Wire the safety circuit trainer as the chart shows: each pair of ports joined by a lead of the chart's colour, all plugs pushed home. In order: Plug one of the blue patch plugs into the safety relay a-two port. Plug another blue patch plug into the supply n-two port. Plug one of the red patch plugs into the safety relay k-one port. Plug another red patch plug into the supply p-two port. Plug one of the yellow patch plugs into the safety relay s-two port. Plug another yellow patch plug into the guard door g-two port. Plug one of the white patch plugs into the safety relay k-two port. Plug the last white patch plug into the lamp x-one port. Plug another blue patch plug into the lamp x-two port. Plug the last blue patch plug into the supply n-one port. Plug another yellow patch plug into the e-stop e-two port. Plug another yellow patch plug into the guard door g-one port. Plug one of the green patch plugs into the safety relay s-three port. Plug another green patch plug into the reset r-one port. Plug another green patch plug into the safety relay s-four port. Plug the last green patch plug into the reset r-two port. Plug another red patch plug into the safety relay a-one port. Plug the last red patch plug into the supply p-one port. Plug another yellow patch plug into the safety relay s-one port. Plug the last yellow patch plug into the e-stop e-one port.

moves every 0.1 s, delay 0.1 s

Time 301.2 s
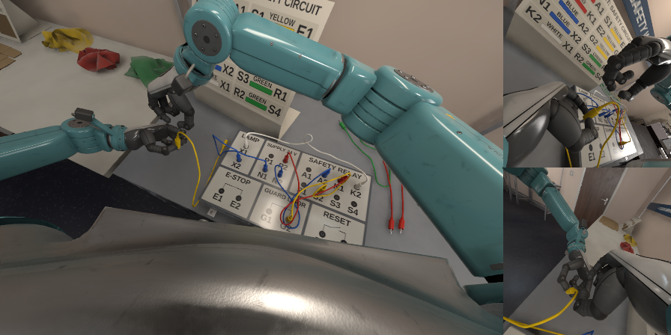C564 R454576317488595473409500542011t518528606i517566608m506543574e550546301 L453590311586508450455465418001t518465606i519443607m507455563e367548259

R496500500500499500500e497496500 L499496495497493496500e498504483
R495500500499498501500e496494500 L498497495497493496500e498506481
R496501500e498494501 L498498496e499504486
Re500495501 L499499498499498499500e500504492
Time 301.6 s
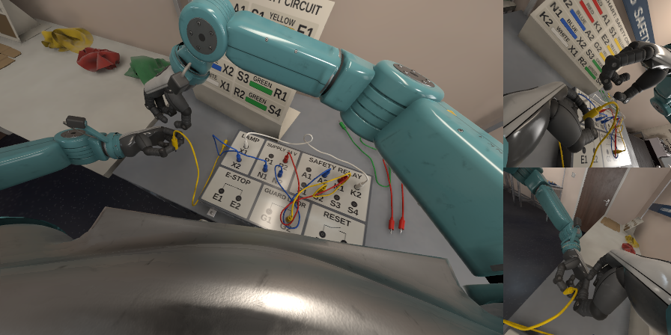C564 R453575316488595472408500540011t518528606i517566608m506543574e549544301 L453588309591501459462463415001t518465606i519443607m507455563e366548253

Le500502496
hold
hold
hold
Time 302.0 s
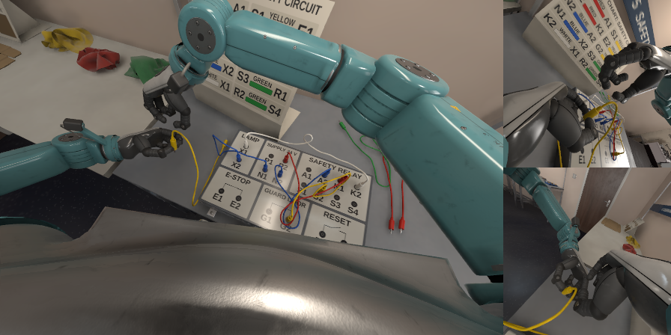C564 R452576317488595472408500540011t518528606i517566608m506543574e549543301 L453588309592500461464462415001t518465606i519443607m507455563e366549251

hold
R500504498501501501500
R499508496503501503500e508500501
R499510494504502504500e512499501
R500509492503502505500e513500501
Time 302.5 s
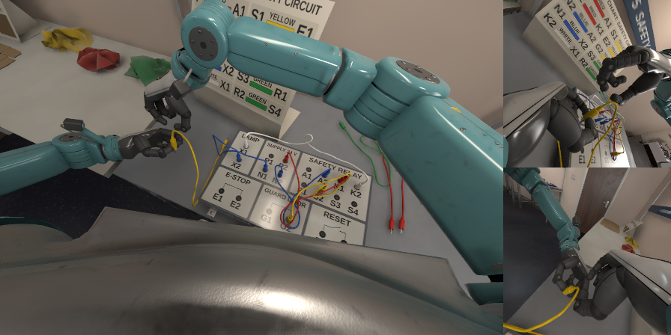C564 R452577316486595474409497541011t518528606i517566608m506543574e550543301 L453588309592500461464463415001t518465606i519443607m507455563e366549251

R500509492502501504500e511501501
R500509493501501502500e507499501
R499508495e503497500
R499506496e501496500
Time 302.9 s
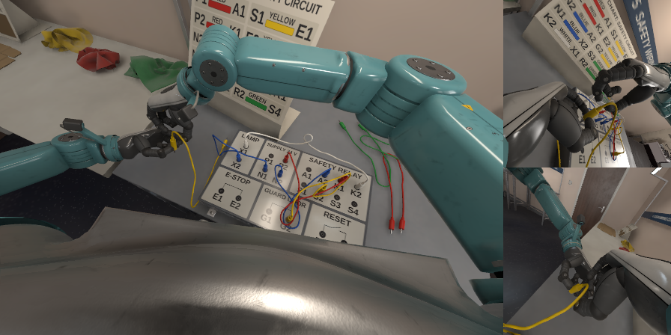C564 R452581313480595477410491543011t518528606i517566608m506543574e555543302 L453588308592500461464462415001t518465606i519443607m507455563e366549251

Re501497500
hold
hold
hold
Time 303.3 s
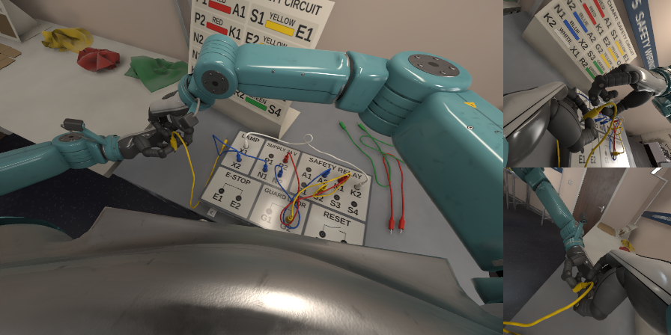C564 R451583312480595477410491543011t518528606i517566608m506543574e555542302 L453588309592500461464462415001t518465606i519443607m507455563e366550251

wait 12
Rt500504500i501495500
Rt500505500
Ri501495500
Ri500495500
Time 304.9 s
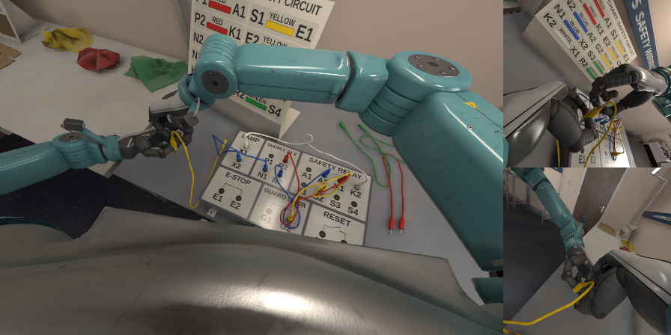C564 R451583312480595477410491543006t518531606i518562608m506543574e555542302 L453588309592500461464462415001t518465606i519443607m507455563e366550251

Ri500495500
Rt500502500i500495500
Rt500503500i501495500
Rt500503500i501495500
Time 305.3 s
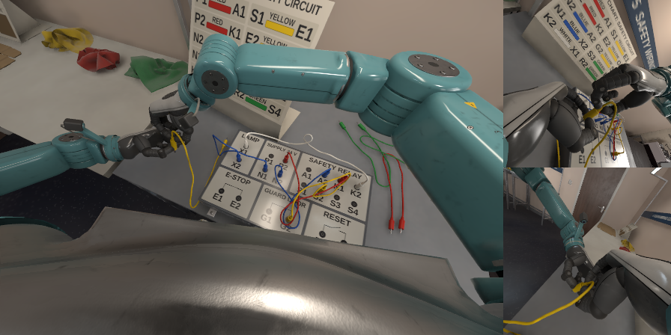C564 R451583312480595477410491543001t518534606i518556608m506543574e555542302 L453588309592500461464462415001t518465606i519443607m507455563e366550251

Rt500503500i501495499
Rt500499499i500499499
Rt501504498i501495497m500500499
Rt501508495i502491494m500500497
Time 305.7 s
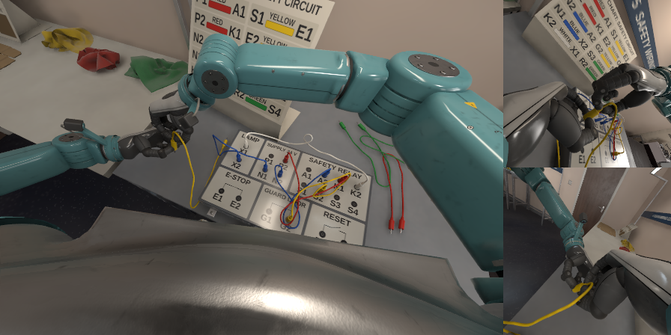C564 R451583312480595477410491543000t518535607i519554608m506543574e555542302 L453588309592500461464462415001t518465606i519443607m507455563e366550251

Rt501511495i502490494
Rm500500497
Ri499490494m500500497
Rm500500497
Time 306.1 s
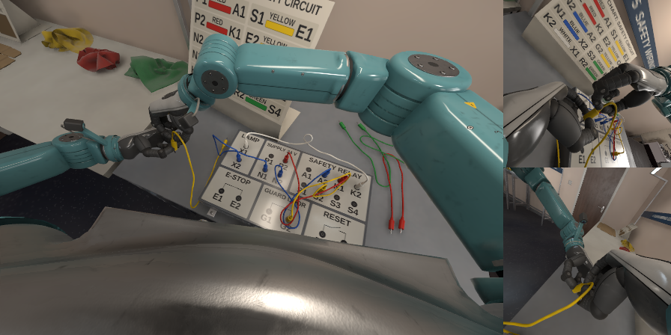C564 R451583312480595477410491543000t517536606i519553608m506543570e555542302 L453588308592500461464462415001t518466606i519443607m507455563e366550251

Rm500500497
Rm500500497
R500501500
Rm500500497 Lt500495498i500504498
Lt500499500i500501500
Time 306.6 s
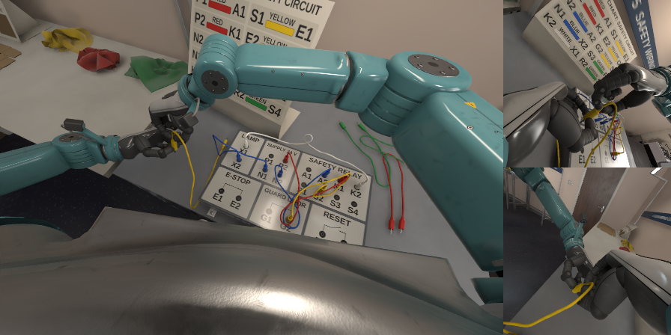C564 R451583312480595477410491543000t517536606i519553608m507543566e555542302 L453588309592500461464462415001t518466606i519443607m507455563e366550251

Lt500501500i500499500
Rm500501498 Lt500502500i500499500
Lt500503500i500498499
Lt500503501i500498499
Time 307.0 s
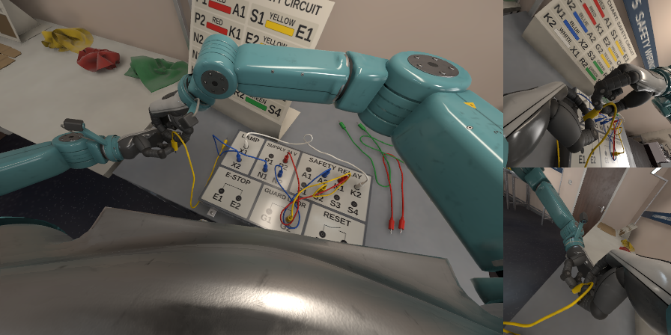C564 R451583312480595477410491543000t517536606i519553608m507544563e555542302 L453588309592500461464463415004t517467606i519441608m507455563e366550251

Lt500503499i500496499
Lt501502499m500500501
Lt500501499i499497500m500501505
Lm500500506
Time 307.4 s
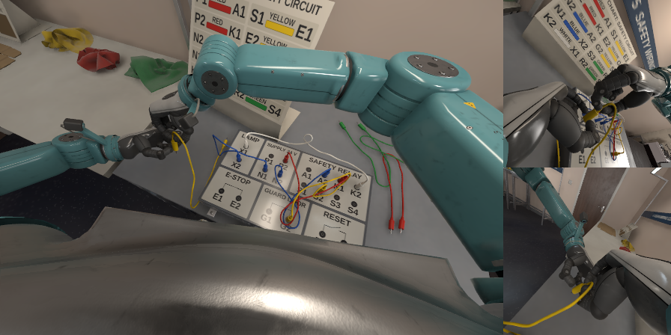C564 R451583312480595477410491543000t517536606i519553609m507544563e555542302 L453588309592500461464463415009t517470606i519438607m507455563e366550251

L498500501t500500501m500500506
L493500503m500500506e500502497
L487500506501500501500m500501505e501505496
L481499511502502502500m500500502e502508498
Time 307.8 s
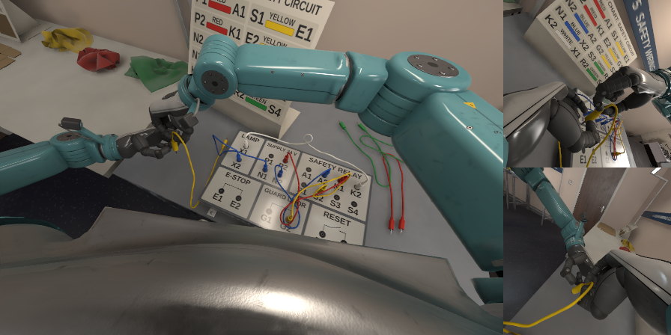C564 R451583312480595477410491543000t517536606i519553609m507544563e555542302 L450588309592500461464463415010t518471607i518436607m507456571e366550250

R502500498501498500500 L479499515504504505500m500500502e502508501
R508503494502495499500 L481498516507506509500e503508507
R515505490503492498500 L485498516510508512500e503506511
R520507486505489497500 L487498516512509513500e502500515
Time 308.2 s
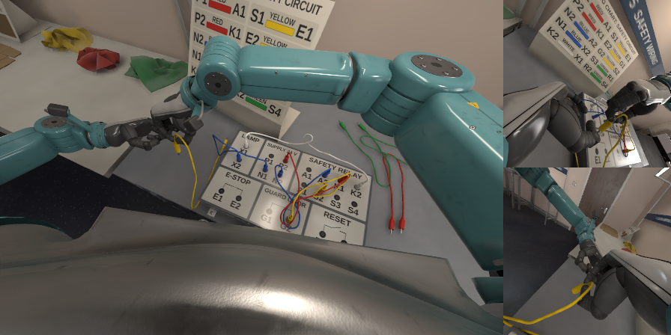C564 R454584310482596478408491538000t517536606i519553609m507544563e556542302 L442588315589512455461466414009t518471607i518436607m507456574e367553251

R523508483506486497500 L488498516512509513500
R524509482506485497500 L489497517512509513500
R524509482505485497500 L490497518512508513500
R524510482506485497500 L490497518512508513500
